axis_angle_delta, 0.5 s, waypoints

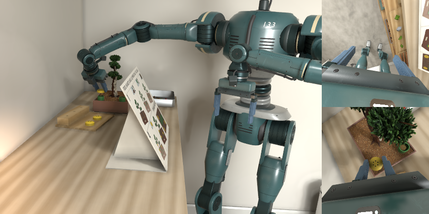R 256 -675 973, -59 -15 -79, -24 97 0, 38. L 360 59 1019, 0 0 -100, 0 -100 0, 110. Base. Camera 1340 447 1317, -79 -55 -26, -58 81 5

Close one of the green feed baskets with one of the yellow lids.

right position: -0.1 -0.1 -1.9; gripper: 3.5
